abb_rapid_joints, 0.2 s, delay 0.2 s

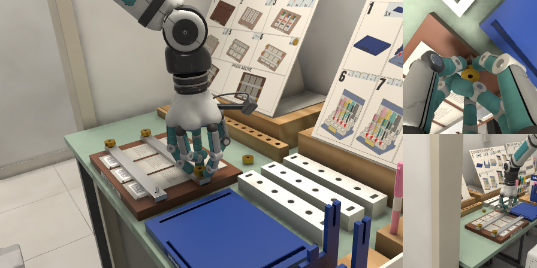R joints 29 27 107 0 46 161, 512 -251 54, 0 -1 -100, -99 17 -1, 19, tips 0 -20 147, 18 -6 148, -8 -11 122, -11 16 148, -19 -6 147. Torso joints 571. Base. Camera 205 -822 392, 45 81 -39, 85 -52 -9
MoveAbsJ [29.0,26.9,106.6,-0.3,46.1,160.8], vmax, fine, tool0;
g_MoveTo 19.5;
Set_thumb [0.0,-20.1,146.7];
Set_index [18.3,-6.3,147.8];
Set_middle [-8.0,-10.5,121.8];
Set_ring [-11.4,16.3,148.0];
Set_little [-19.4,-5.7,146.7];
Set_torso [571.4];
Set_base [0.0,0.0,0.0];

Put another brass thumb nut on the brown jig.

MoveAbsJ [29.2,25.5,106.6,0.2,47.4,114.4], vmax, fine, tool0;
g_MoveTo 16.3;
Set_thumb [0.0,-22.2,146.2];
Set_index [22.0,-6.2,146.7];
Set_middle [3.6,5.1,137.6];
Set_ring [-14.9,18.3,147.0];
Set_little [-21.4,-6.3,146.9];
